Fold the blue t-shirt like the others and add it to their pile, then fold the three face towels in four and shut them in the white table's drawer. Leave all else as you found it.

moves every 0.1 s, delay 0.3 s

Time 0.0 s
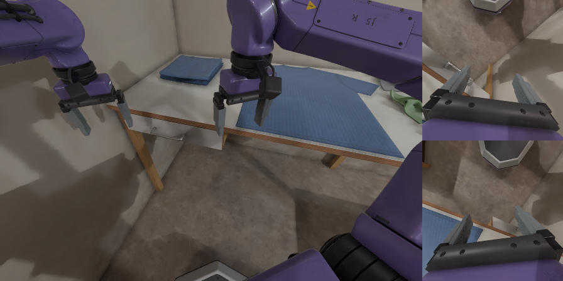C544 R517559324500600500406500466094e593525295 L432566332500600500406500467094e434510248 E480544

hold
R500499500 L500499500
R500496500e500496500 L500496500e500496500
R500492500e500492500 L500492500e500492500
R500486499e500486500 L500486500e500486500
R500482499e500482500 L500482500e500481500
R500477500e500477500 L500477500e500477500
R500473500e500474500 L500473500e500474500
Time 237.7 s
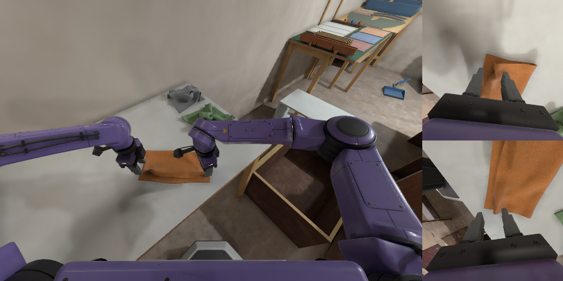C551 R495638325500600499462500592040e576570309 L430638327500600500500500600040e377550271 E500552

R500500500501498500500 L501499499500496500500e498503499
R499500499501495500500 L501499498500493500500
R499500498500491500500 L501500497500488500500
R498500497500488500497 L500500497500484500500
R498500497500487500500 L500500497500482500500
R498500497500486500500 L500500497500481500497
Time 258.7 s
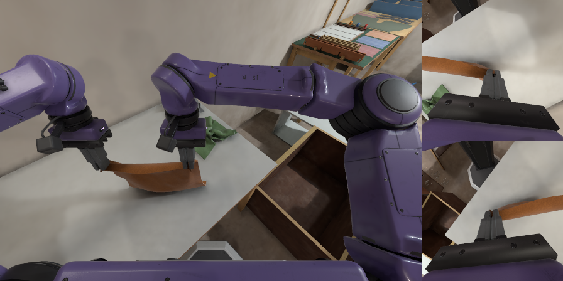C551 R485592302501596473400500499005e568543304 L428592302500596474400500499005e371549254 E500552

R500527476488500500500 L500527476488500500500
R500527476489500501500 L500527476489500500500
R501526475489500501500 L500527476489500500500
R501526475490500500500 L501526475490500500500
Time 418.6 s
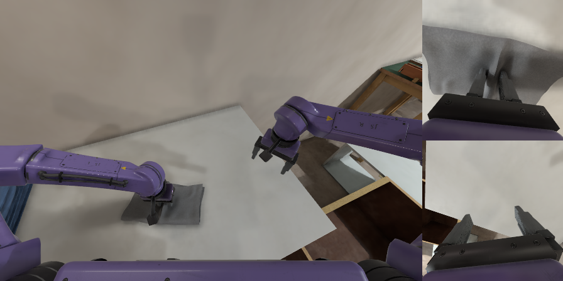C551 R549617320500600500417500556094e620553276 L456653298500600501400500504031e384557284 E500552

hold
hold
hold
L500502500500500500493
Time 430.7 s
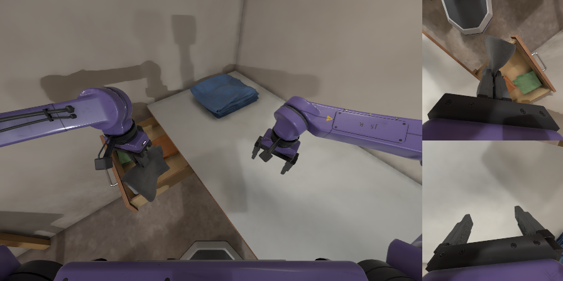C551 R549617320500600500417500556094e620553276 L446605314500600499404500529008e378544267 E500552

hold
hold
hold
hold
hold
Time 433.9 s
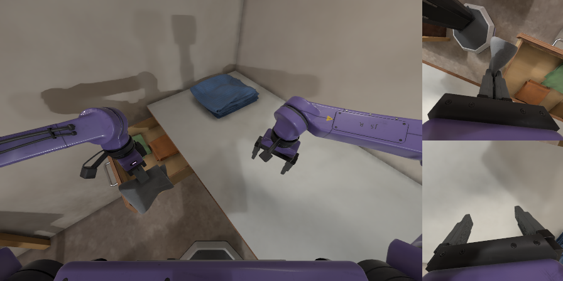C551 R549617320500600500417500556094e620553276 L445617305511598485431518570008e372555263 E500552

L496534500499504498500e499513503
L496532502499504498500e500511504
L495528504e500507503
L492520509e501506504
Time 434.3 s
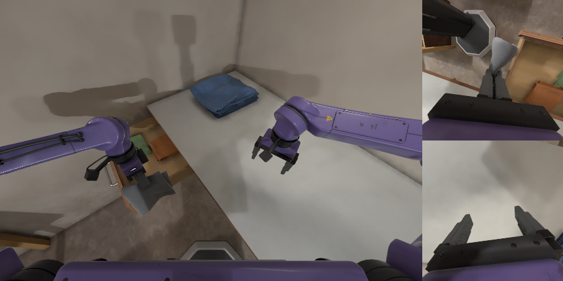C551 R549617320500600500417500556094e620553276 L444626305514597481440523576008e372559264 E500552

L489513514499501499500e501503504
L484508521e502503505
L481506526499501499500
L480506528499501499500
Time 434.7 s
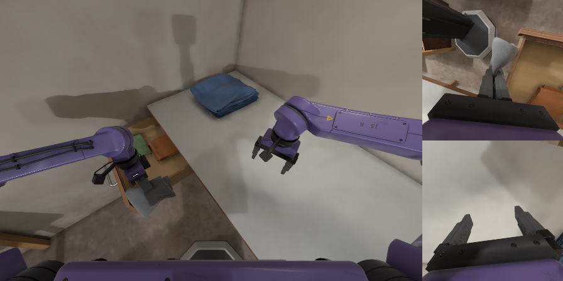C551 R549617320500600500417500556094e620553276 L442635306514597480443525578008e372562265 E500552

L480507528
L482509525499501499500
L483512523499501499500
L485515521499500498500
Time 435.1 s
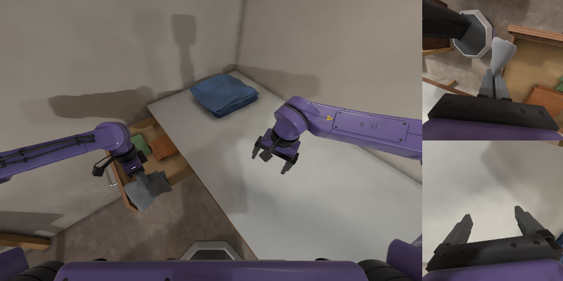C551 R549617320500600500417500556094e620553276 L437638314515596479443526578008e373562267 E500552

L485519520498500498500
L486522519
L487524518498500499500
L490521515
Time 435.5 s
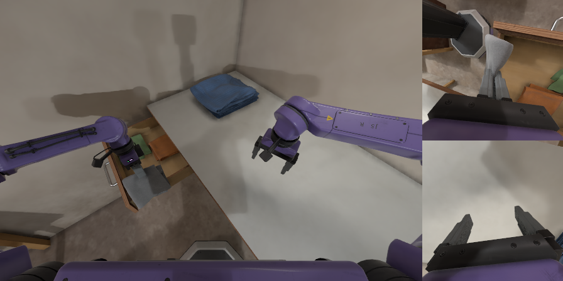C551 R549617320500600500417500556094e620553276 L431642322516596477444528578008e374563270 E500552

L492517511499500499500
L495510506
hold
hold
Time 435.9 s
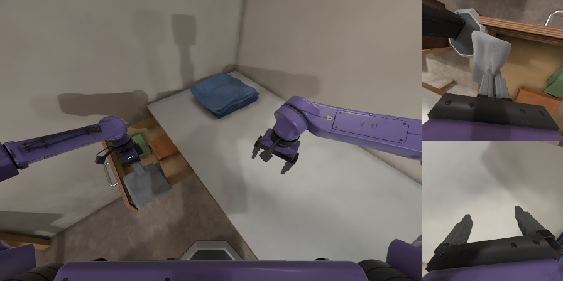C551 R549617320500600500417500556094e620553276 L427649328518595475444531577008e377564275 E500552

L500500500
hold
hold
L499504502499501499500
L497508505
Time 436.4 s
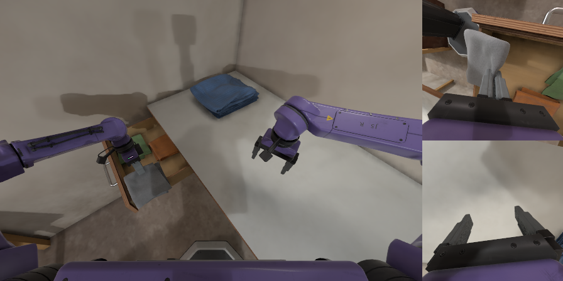C551 R549617320500600500417500556094e620553276 L425652329518595475444531577008e377565277 E500552

L494514509498501498500
L491519512e506511510
L490522514498500498500
L489522515
L489522515498500498500
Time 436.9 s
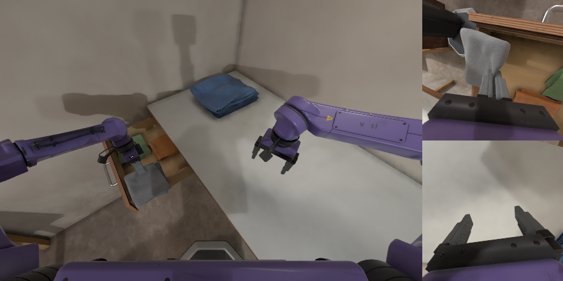C551 R549617320500600500417500556094e620553276 L424654331519595474445532577008e378566278 E500552

L489521516
L488521516498500498500
L488520516498500498500
L488520516498500498500
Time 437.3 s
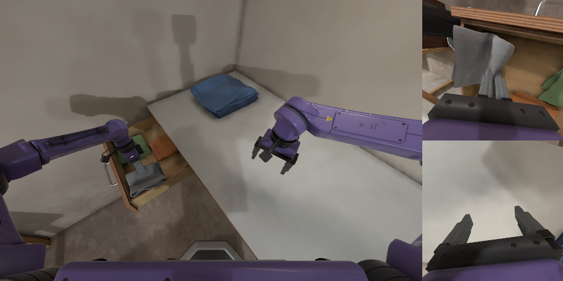C551 R549617320500600500417500556094e620553276 L421662336521594472445535576008e382570283 E500552

L488519517498500498500
L487518518498500498500
L486517519497500498500
L485516520
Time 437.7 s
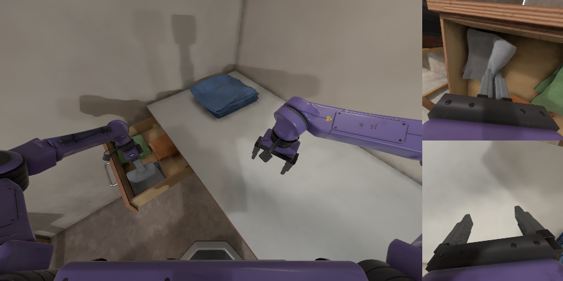C551 R549617320500600500417500556094e620553276 L417668341523592469446538575008e386575288 E500552

L485515520498500499500
L487511518498500499500
L491508514
L495504508499501499500
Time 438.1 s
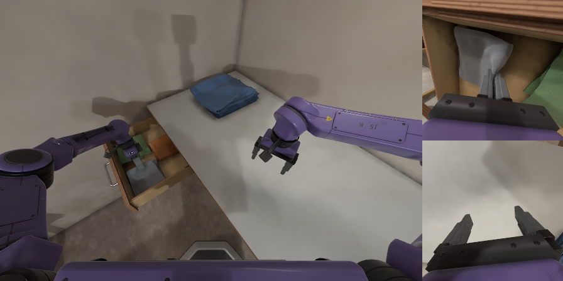C551 R549617320500600500417500556094e620553276 L412674347525591466447542574008e394582294 E500552

hold
hold
hold
hold
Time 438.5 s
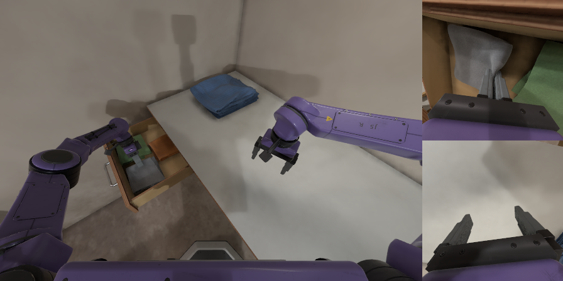C551 R549617320500600500417500556094e620553276 L409678352526590465447543573008e402589298 E500552

L500500500500499500510
L499501500500499500518
L498501501
L497500503499500500506
L496498506
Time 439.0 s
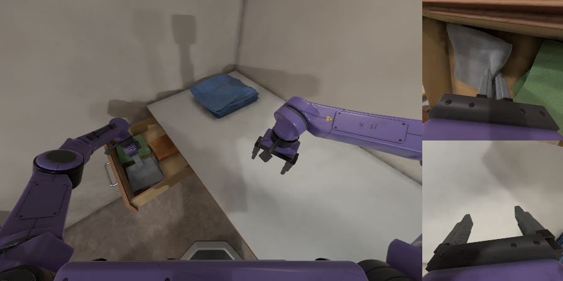C551 R549617320500600500417500556094e620553276 L409678353526590465448543573019e403589298 E500552

L495495508
L494491508
L494486508
L494478507
